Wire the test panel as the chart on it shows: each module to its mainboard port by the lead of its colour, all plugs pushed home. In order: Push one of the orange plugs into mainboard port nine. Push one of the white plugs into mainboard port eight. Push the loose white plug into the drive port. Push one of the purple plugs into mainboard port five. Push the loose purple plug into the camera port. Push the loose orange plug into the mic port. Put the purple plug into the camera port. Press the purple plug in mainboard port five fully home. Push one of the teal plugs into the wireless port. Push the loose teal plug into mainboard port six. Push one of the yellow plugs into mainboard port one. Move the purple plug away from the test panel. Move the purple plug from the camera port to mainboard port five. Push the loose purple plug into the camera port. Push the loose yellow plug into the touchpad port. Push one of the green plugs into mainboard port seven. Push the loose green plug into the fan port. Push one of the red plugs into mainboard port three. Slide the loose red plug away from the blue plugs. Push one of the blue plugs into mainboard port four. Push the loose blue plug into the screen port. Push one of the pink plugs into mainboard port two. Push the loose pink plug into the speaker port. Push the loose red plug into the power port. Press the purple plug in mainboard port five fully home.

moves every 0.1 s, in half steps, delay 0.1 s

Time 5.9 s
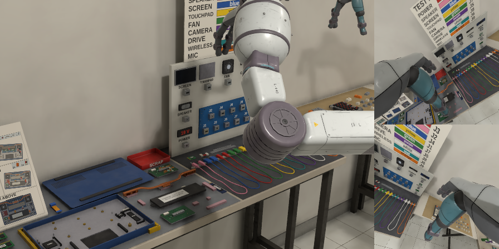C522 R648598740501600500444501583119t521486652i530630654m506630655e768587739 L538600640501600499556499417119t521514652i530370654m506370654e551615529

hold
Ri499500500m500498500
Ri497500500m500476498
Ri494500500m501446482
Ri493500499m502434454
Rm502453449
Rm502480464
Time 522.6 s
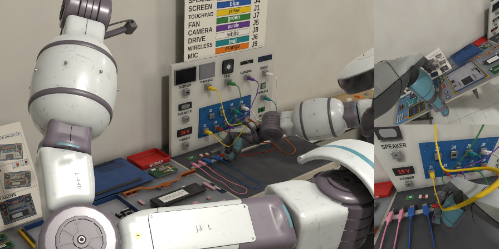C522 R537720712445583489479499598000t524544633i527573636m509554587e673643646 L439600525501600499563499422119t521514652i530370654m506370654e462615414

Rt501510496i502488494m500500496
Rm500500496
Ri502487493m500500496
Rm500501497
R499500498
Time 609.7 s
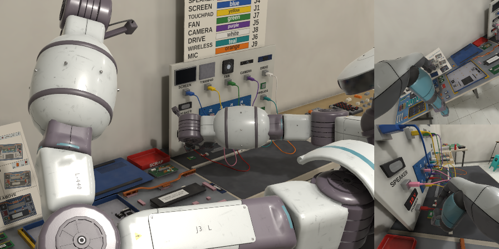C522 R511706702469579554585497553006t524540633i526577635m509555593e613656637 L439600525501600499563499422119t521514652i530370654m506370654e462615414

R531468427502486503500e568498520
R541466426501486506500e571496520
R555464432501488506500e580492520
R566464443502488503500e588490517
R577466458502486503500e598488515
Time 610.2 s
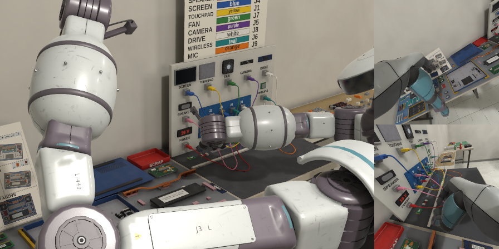C522 R524696682458575551577499564006t524540633i526577635m509555593e638655644 L439600524501600499563499422119t521514652i530370654m506370654e462615414

R585468470502486503500e608486512
R591472484500488504500e614484506
R593476495501488506500e619480500
R595482506503486505500e627480493
R595486517502486503500e627478486
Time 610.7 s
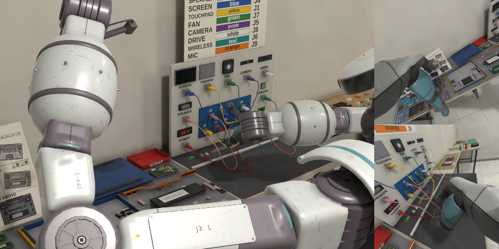C522 R546689678449572548570501572006t524540633i526577635m509555593e662651645 L439600525501600499563499422119t521514652i530370654m506370654e462615414

R591490531502486503500e623474479
R587494543503486505500e619474472
R583500552503486505500e613478467
R578502560503488505500e605476465
R573506566503488505500e589476465
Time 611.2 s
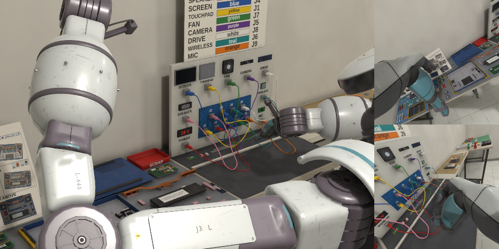C522 R571687690440568543559501581006t524540633i526577635m509555593e700644638 L440600524501600499563499422119t521514652i530370654m506370654e462615414

R566510570503486505500e581476465
R556512569504486507500
R548512567504486507500
R539512561503488505500
R532510553503488505500
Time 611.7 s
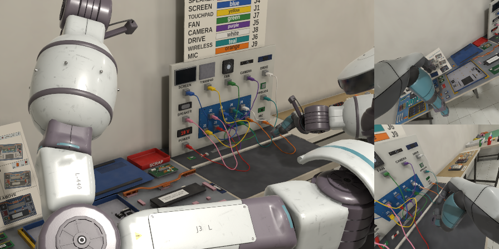C522 R584690706433564537549501587006t524540633i526577635m509555593e714640631 L440600524501600499563499422119t521514652i530370654m506370654e462615414

R525508541503490505500
R519508531502494503500
R510504517
hold
hold
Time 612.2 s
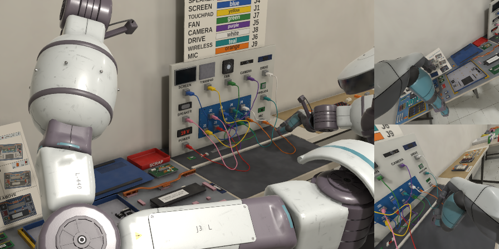C522 R589691714429562534544501590006t524540633i526577635m509555593e719639628 L439600525501600499563499422119t521514652i530370654m506370654e462615414

hold
Rt500498502i500503502
Rt499483513i498522508m499506513
Rt499455518i499551507m497534540
Rt495429501i502562499m497572542
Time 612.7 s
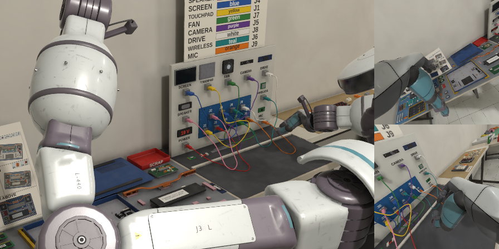C522 R589691714429562534544501590025t524529642i525591642m508557602e719639628 L439600525501600499563499422119t521514652i530370654m506370654e462615414

Rt496439487i505552490m498592522
Rt496463481i505533487m500570499
Rt501486488i503517491
Rt502494494m500513495
Rt502497497
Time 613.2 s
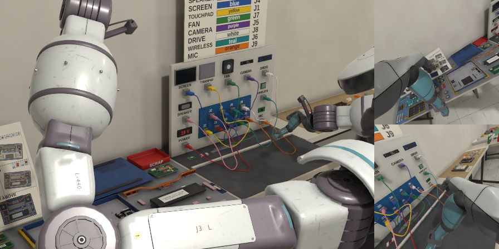C522 R589691714429562534544501590119t520457632i530659631m506657633e719639628 L439600525501600499563499422119t521514652i530370654m506370654e462615414

R500496500495500508500
R502486496489502521500
R503476493485504530500
R502474492483506534500
R502476492482506532500e517486490
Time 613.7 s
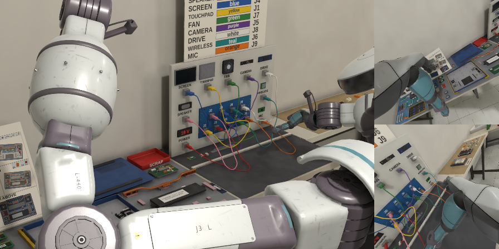C522 R589687713420552531545516588119t522455630i530660630m505660632e722638626 L439600525501600499563499422119t521514652i530370654m506370654e462615414

R499478491482504532500e515484491
R497478490485504533500
R495480489485504533500
R495482491484502528500
R497488495489502521500
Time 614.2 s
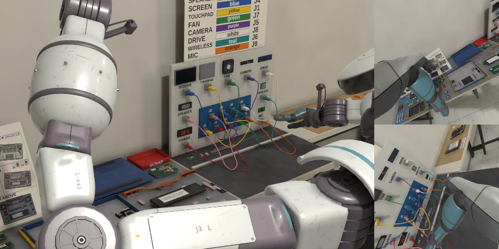C522 R587680710408529528539546580119t522455630i530660630m505660632e726636623 L439600524501600499563499422119t521514652i530370654m506370654e462615414

R498492497492502514500
R498494497493502511500
R496492498496502512500e502512496
R496494498496502512500e503526493
R498496497493502511500e506528491
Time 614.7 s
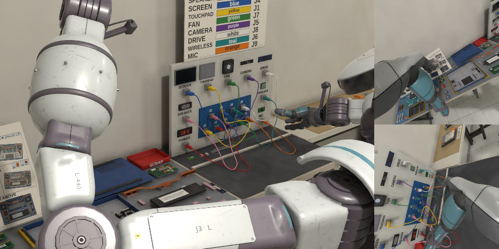C522 R586678709406519528534555576119t522455630i530660630m505660632e727638622 L439600524501600499563499422119t521514652i530370654m506370654e462615414

R499494498494502513500e502534492
R496494498492502514500e504534491
R497494499492502514500e504534491
R497492499493502516500e501538490
R495494499493502519500e500546488
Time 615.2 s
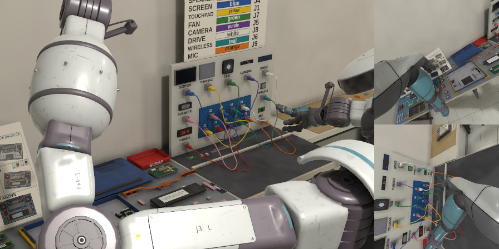C522 R586676709405510529529564572119t522455630i530660630m505660632e728645620 L439600524501600499563499422119t521514652i530370654m506370654e462615414

R495492499490502522500e498556485
R493494500487504524500e494568483
R492492502485506530500e489576481
R492492502485506533500e484584477
R491494505483504534500e476592475
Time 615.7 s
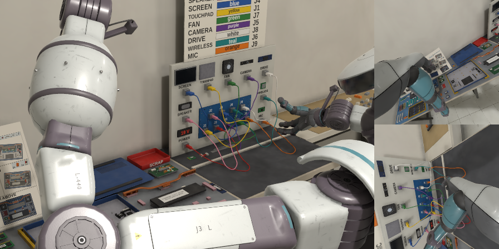C522 R584673709406492532514577562119t522455630i530660630m505660632e727661616 L439600524501600499563499422119t521514652i530370654m506370654e462615414

R491496508483504534500e466602471
R493500511483506534500e455610469
R493500516485506533500e444610466
R493502516485506533500e433610463
R494504520483506534500e423606462
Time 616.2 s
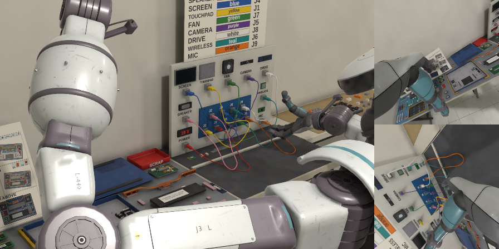C522 R582671713415467540489587547119t522455630i530660630m505660632e714693607 L439600525501600499563499422119t521514652i530370654m506370654e462615414

R496508524483506534500e413602461
R495508526483506534500e406594461
R497510530483506534500e400584462
R490510534486506527500e394570471
R469512533e405542494
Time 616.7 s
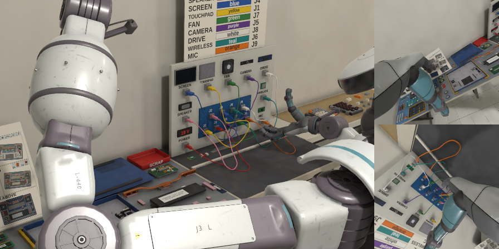C522 R581672721429451551465587534119t522455630i530660630m505660632e689716597 L439600525501600499563499422119t521514652i530370654m506370654e462615414

R452510534
R451508532
R464506522
R483502510
hold
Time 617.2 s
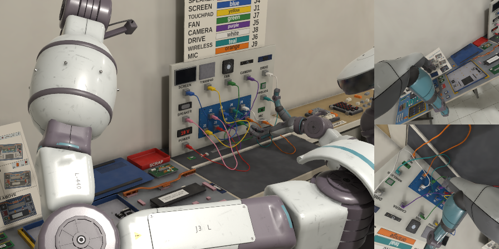C522 R571674728430451551464587534119t522455630i530660630m505660632e676718601 L439600525501600499563499422119t521514652i530370654m506370654e462615414

hold
hold
R483500510496502505500e460510499
R464498522492504507500e414518496
R454500528491506508500e392518495
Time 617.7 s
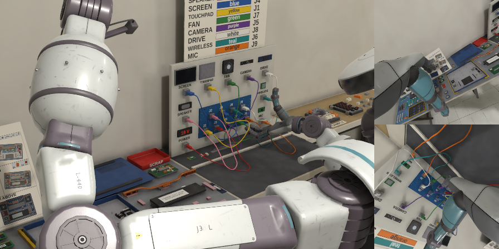C522 R567674730432450553462587532119t522455630i530660630m505660632e667719601 L440600524500600499563499423119t521514652i530370654m506370654e462615414

R457504529492506507500e396512495
R463514525496504505500
R470518520497504502500
R480518517
R487514513
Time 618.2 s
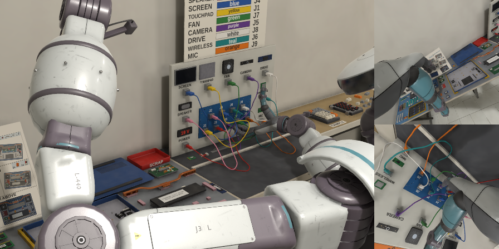C522 R559676736435450558460587530119t522455630i530660630m505661632e651720601 L439600525501600499563499422119t521514652i530370654m506370654e462615414

R490506511
R492502510m501499500
R493498511
R495498510503500501500m502499500
R495496510
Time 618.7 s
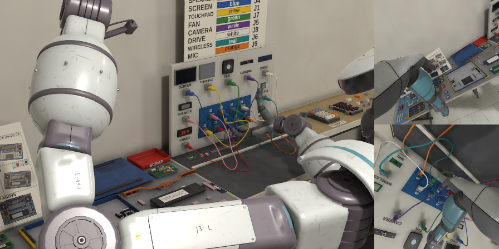C522 R556678739435451558461587529119t521455630i530660630m505661631e648719603 L439600524501600499563499422119t521514652i530370654m506370654e462615414

R496498509
R498498508
R497498507m503499502
hold
Ri499499500m503498502
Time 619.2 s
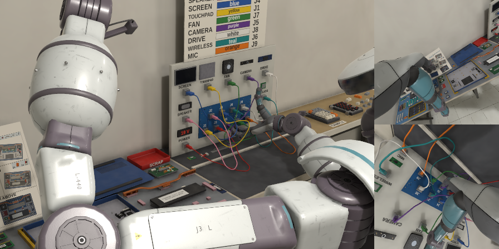C522 R556678740434452558461588528119t521455630i531660630m505661630e648718604 L440600524501600499563499422119t521514652i530370654m506370654e462615414

Rm503498502
hold
Ri498500500m503498502
R498492504
R498490504
R498490504m504498502
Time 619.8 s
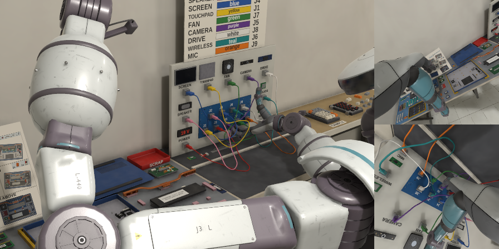C522 R556677740434453558462588528119t521455630i531660630m505660631e648718604 L440600524501600499563499422119t521514652i530370654m506370654e462615414

R497490502
Ri497500501
R498494504m504499502
hold
hold
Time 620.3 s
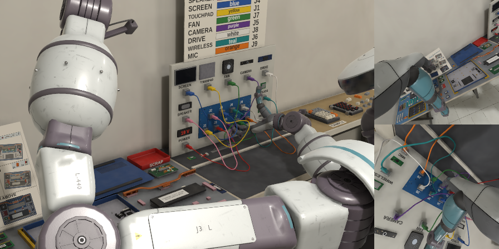C522 R556676740434453558462588528119t521455630i531660631m506660632e648718604 L440600524501600499563499422119t521514652i530370654m506370654e462615414

hold
R494498501i496499500
R493500500m503500501
hold
Ri496499499
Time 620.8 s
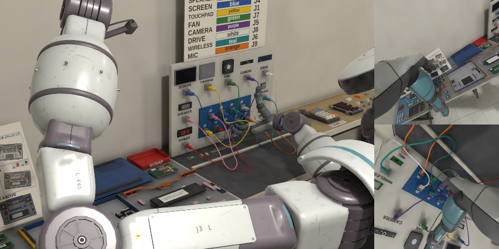C522 R556677739434453558462588529119t521455630i531660631m506660632e647718604 L440600524501600499563499422119t521514652i530370654m506370654e462615414

R500500500m504500500
R502502496i495499500
R506500491i495499500
R510496489
R517488485
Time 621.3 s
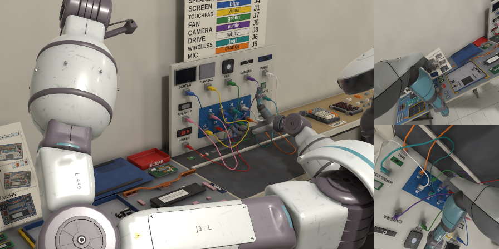C522 R557677738435451558461587530119t521455630i529659630m507660632e648719603 L439600525501600499563499423119t521514652i530370654m506370654e462615414

R525484480m500500499e525508492
R531484479i502501500m498500499e532508490
R535488481i503501500m497500499
R522494489
R507498496
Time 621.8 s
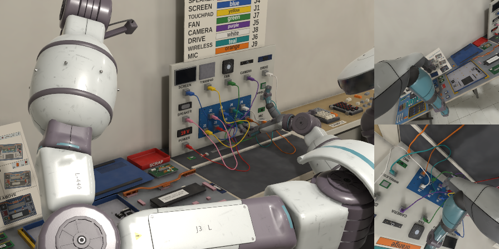C522 R564673733435451558461587530119t521455630i529660630m506660631e654721600 L440600524501600499563499422119t521514652i530370654m506370654e462615414

hold
hold
R517500490
R535500481
R547500474
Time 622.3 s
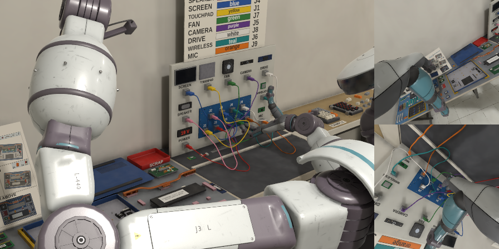C522 R567673732435451558460587530119t521455630i529660630m506660631e656722599 L439600525501600499563499422119t521514652i530370654m506370654e462615414

R549500473
R531500481
R510500494
hold
hold
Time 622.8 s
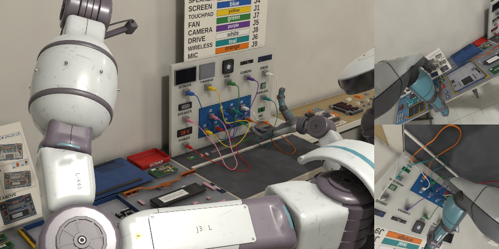C522 R575673727435450558460587530119t521455630i529660630m506660631e663725594 L439600524501600499563499423119t521514652i530370654m506370654e462615414

R515498491
R533492478e533506485
R543488467502500499500e544506480
R545482463502500496500e521512473
R548474459503500489500e506516471
